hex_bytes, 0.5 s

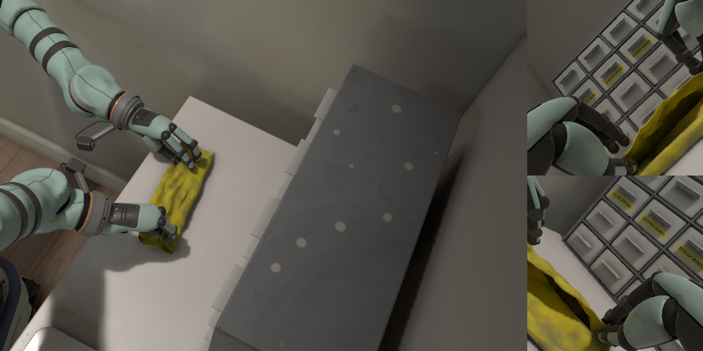R -34 842 361, 44 90 5, 89 -44 -9, 0, tips 13 33 105, 18 40 105, 5 40 106. L -10 843 492, 68 62 -40, -56 79 25, 15, tips 13 -25 105, 19 -52 107, 4 -54 106. Camera 874, 13 86 49, 99 -14 0

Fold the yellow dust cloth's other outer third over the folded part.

801800800800800800FFF80080080080080080080080080094A82671D7D29028668A87FF8048047FF7EE7FB7FD7F4800
